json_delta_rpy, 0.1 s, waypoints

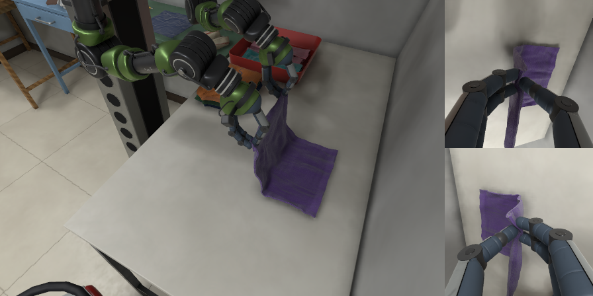R 486 -253 192, 32 -1 -95, -94 -15 -31, 0, tips 0 -10 145, 12 4 147, -12 5 147. L 494 -34 192, 32 -1 -95, 95 0 32, 0, tips 0 9 146, 12 -7 148, -12 -8 147. Base. Camera 607 -671 659, -28 59 -76, 90 43 0

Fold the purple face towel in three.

{"right": {"position": {"x": -38.3, "y": 1.6, "z": -30.2}, "rotation": {"roll": 0.3, "pitch": 4.0, "yaw": 0.1}, "thumb": {"thumb_x": 0.0, "thumb_y": 12.5, "thumb_z": -5.6}, "index": {"index_x": 0.0, "index_y": -9.5, "index_z": -5.1}, "middle": {"middle_x": 0.0, "middle_y": -9.8, "middle_z": -4.5}}, "left": {"position": {"x": -38.3, "y": 1.6, "z": -30.0}, "rotation": {"roll": 0.4, "pitch": 3.7, "yaw": 0.0}, "thumb": {"thumb_x": 0.0, "thumb_y": -12.8, "thumb_z": -5.7}, "index": {"index_x": 0.0, "index_y": 11.0, "index_z": -5.3}, "middle": {"middle_x": 0.0, "middle_y": 10.8, "middle_z": -4.6}}, "base": {"forward": 0.0, "left": 0.2, "turn_left": 0.0}}
